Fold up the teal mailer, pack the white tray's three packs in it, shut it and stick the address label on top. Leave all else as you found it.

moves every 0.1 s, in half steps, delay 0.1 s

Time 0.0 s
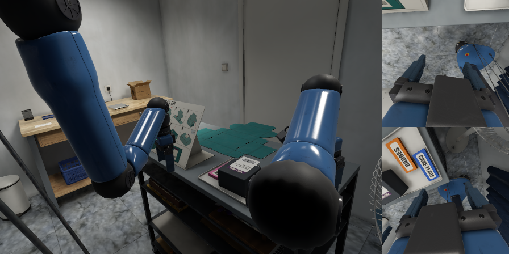C519 R567586364500600500544500410094e523544299 L465603434500600500544500410094e445568360

hold
R500494500 L500494500
R500480500e500482500 L500480500e500482500
R500468500e500466500 L500468500e500466498
R498468500e500466498 L500468498e500464498
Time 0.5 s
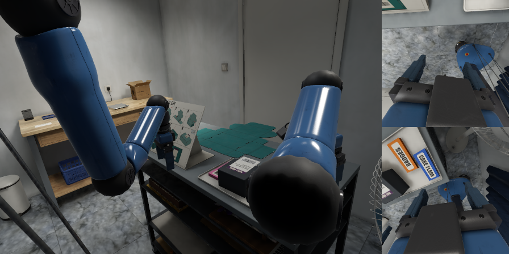C519 R567582364500600500544500410094e523543299 L465600434500600500544500410094e445567360

R498482498e498480498 L498482498e500478498
hold
hold
hold
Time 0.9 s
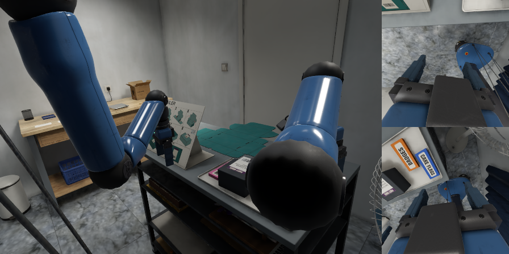C519 R567579363500600500544500410094e523538299 L465597434500600500544500410094e445561360

hold
hold
hold
B499502500
B499505501
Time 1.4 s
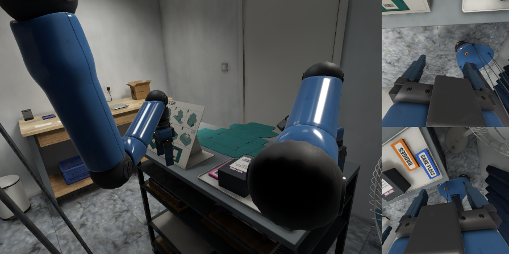C519 R567579364500600500544500410094e523538299 L465597434500600500544500410094e445561360

B498508501
B497511502
B497514502
B496516502
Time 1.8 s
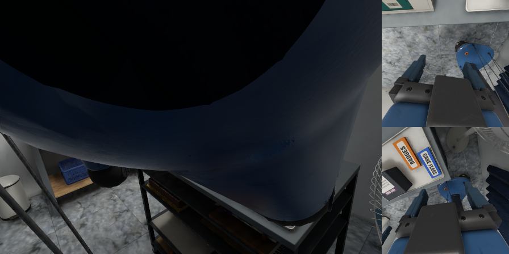C519 R565579366500600500545500411094e521538301 L462596436500600500544500410094e442561362

B495518503
B495520503
B495523503
B494525504
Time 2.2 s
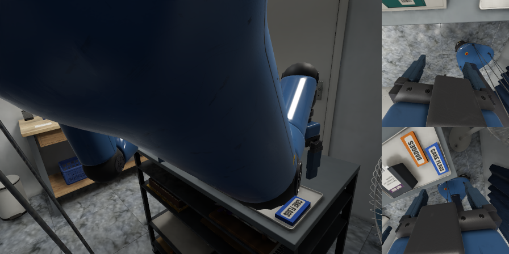C519 R558579374500600500545500411094e516538308 L455596443500600500545500411094e436561369

B493527505
B492529505
B492532505
R498498500 B492534505
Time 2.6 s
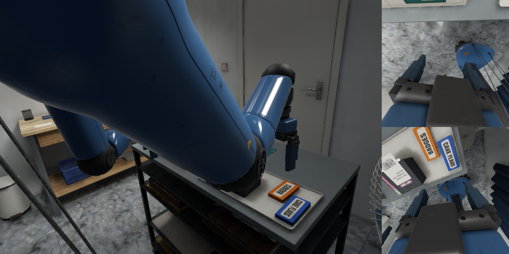C519 R549579385500600500547500412094e507538319 L445597452500600500546500411094e427561378

B491536505
B490537506
B490539506
B490541506
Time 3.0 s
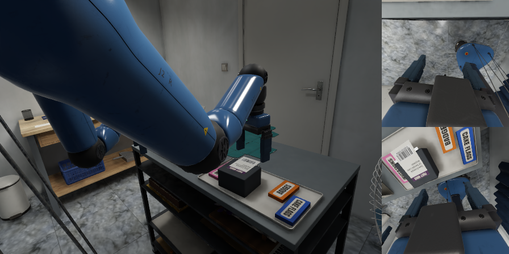C519 R537579399500600500548500412094e496538332 L432597465500600500548500412094e415561390

B490542506
B489543507
B489545507
B488547507
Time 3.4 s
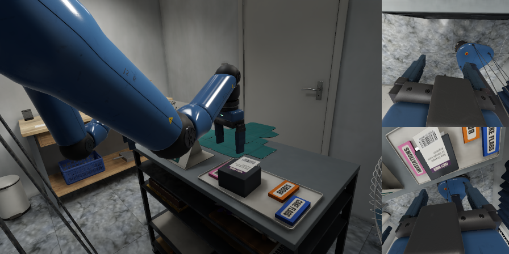C519 R522579415500600500550500413094e483538348 L416597479500600500550500413094e401561404

B488547507
B488548507
B488549508
B487549508
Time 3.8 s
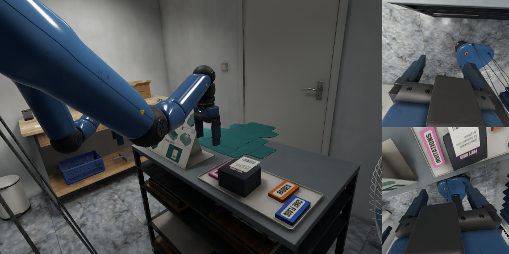C519 R505579433500600500552500414094e467538365 L397597495500600500552500414094e384561420

B487549508
B488550507
B488550507
B487550508
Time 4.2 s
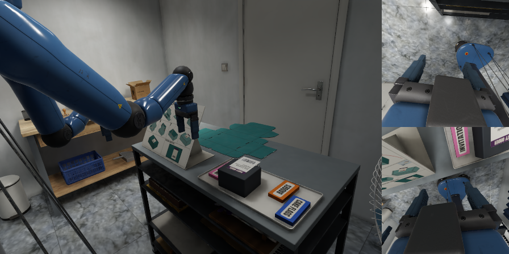C519 R486579452500600500554500416094e450538383 L377596511500600500554500416094e366561435

B487551508
B487550508
B487550508
B487549508
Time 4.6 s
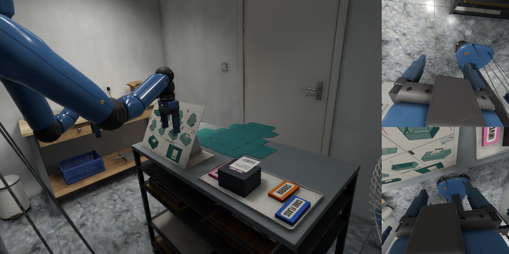C519 R467579471500600500556500417094e432538401 L357597527500600500556500417094e347561451

L500498498 B488549507
B488548507
B488547507
B489545507
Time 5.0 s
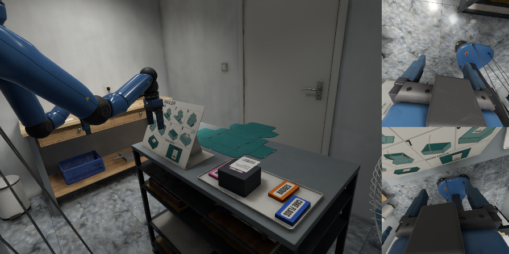C519 R448579488500600500558500418094e415538417 L336596542500600500558500418094e328561466

B489544507
B489543507
B489543507
B490541506
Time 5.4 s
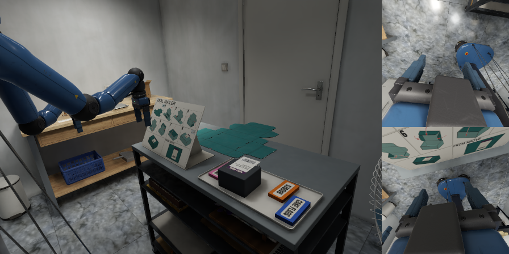C519 R432579502500600500559500419094e399538432 L319597553500600500559500419094e311561479

B490539506
B490537506
B491536505
B492534505
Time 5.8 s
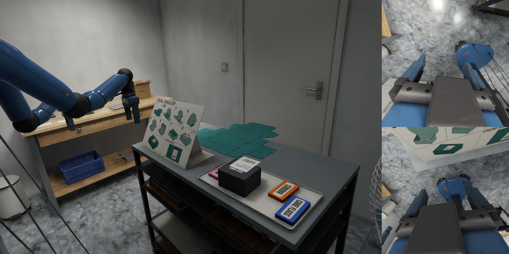C519 R414579517500600500561500421094e384538445 L300597566500600500561500421094e295561490

B492531505
B493529505
B493527504
B494525504
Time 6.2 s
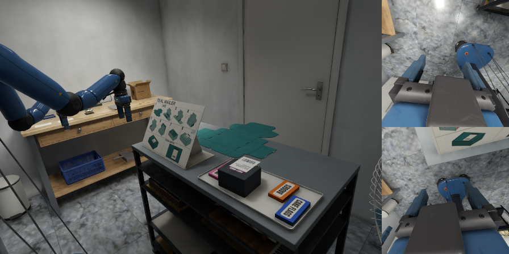C519 R401579528500600500562500422094e372538455 L286597575500600500562500422094e283561499

B494523503
B495521503
B496518503
B496515503
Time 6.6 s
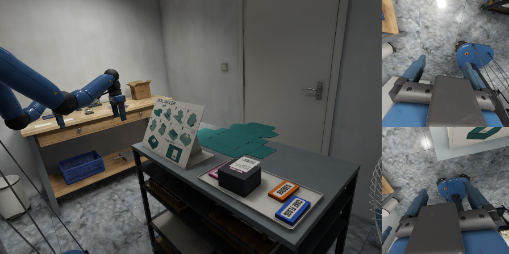C519 R391579536500600500563500422094e363538463 L276597581500600500563500422094e273561505

B497512502
B498510501
B498508501
B498505501
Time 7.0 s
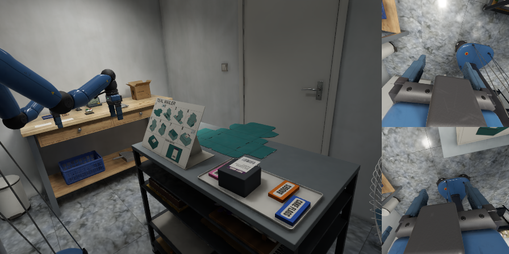C519 R386579540500600500564500423094e358538467 L270597585500600500563500423094e268561509

hold
B500501499
B500503497
B500507494
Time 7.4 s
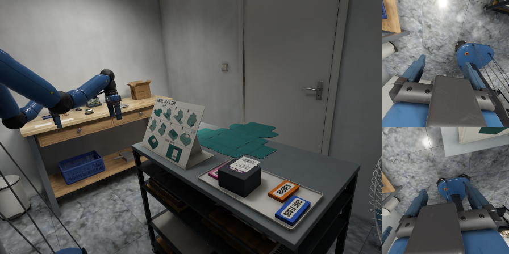C519 R384579541500600500564500423094e357538468 L269597586500600500563500423094e267561509

B501510491
B501513488
B500516485
B500519482
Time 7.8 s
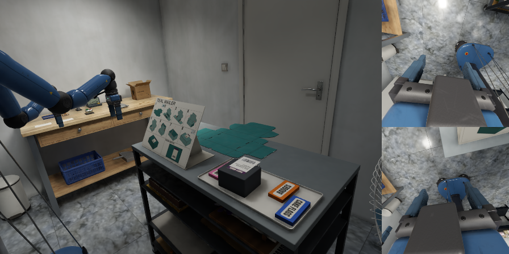C519 R385579541500600500562500421094e356538469 L271596589500600500561500421094e266561513

B500521480
B500523478
B501526475
B501529472
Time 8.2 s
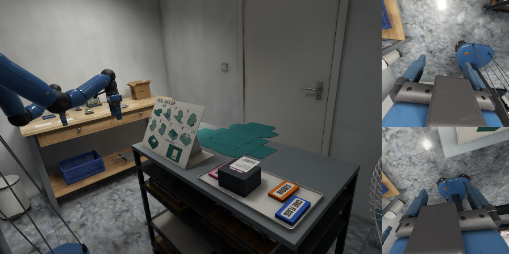C519 R385579542500600500557500418094e351538472 L274596597500600500556500417094e265561521

B501532469
B501534467
B501536465
B501539463
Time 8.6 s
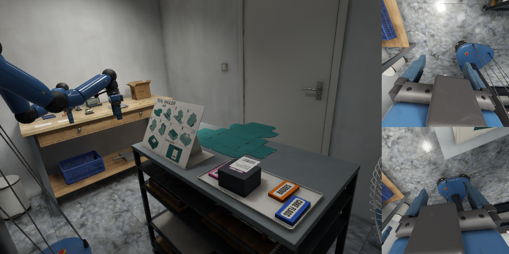C519 R386579543500600500549500413094e346538476 L281596609500600500548500412094e265561534

B502541461
B502543459
B502545457
B502547456
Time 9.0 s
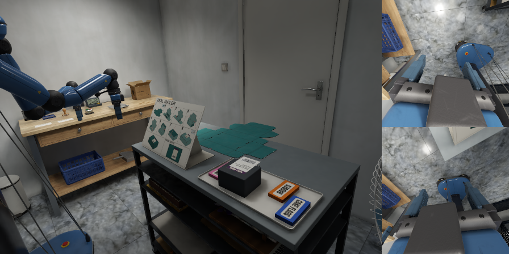C519 R388579545500600500538500407094e340538484 L291596622500600500537500407094e266561550

B502548454
B502550452
B502551451
B502552450
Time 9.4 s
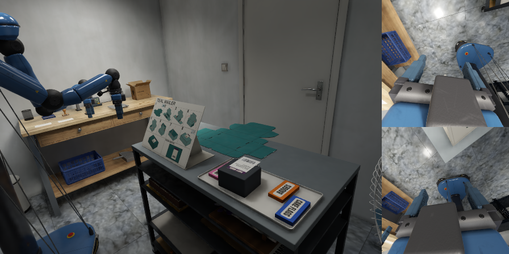C519 R390579547500600500524500403094e333538493 L305596637500600500524500403094e270561569

B503553448
B503555447
B503556447
B503556447
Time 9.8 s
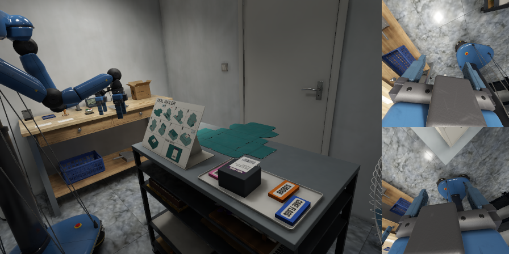C519 R392579548500600500508500400094e328538504 L323596651500600500508500400094e278561590

B503557446
B503557445
B503557444
B503557445
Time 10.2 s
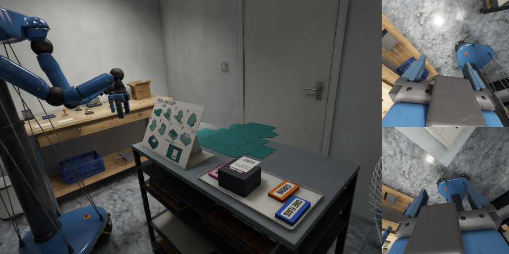C519 R395579550500600500491500400094e324538517 L344596663500600500491500400094e289561610

B502557446
B503557445
B503557445
B503556446
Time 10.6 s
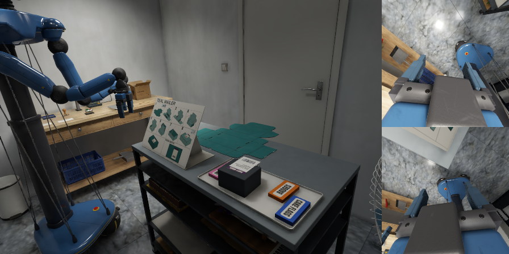C519 R398579550500600500474500403094e322538530 L367596670500600500474500403094e304561628

B502555447
B503554448
B503554449
B502552450
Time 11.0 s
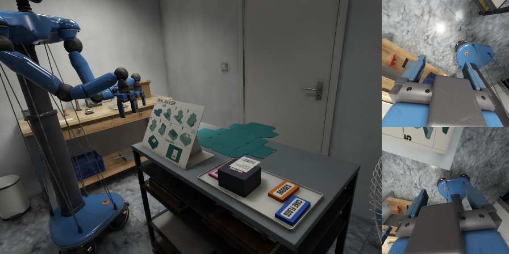C519 R401579551500600500459500409094e323538543 L390596674500600500458500409094e321561642

B502551451
B502549453
B502548454
B502546456
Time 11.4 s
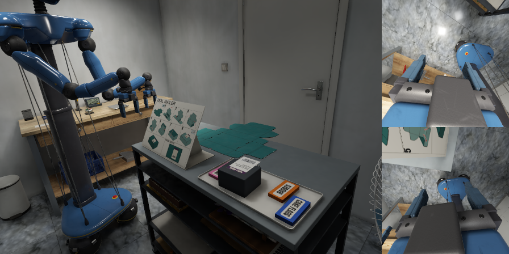C519 R404579550500600500445500416094e326538555 L412596674500600500445500416094e339561653

B502545458
B501543459
B501540461
B501538464
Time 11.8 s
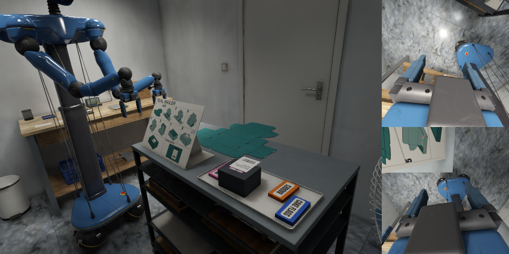C519 R406579550500600500435500424094e329538565 L431597671500600500434500424094e355561661

B501536466
B501533467
B501530470
B501528473
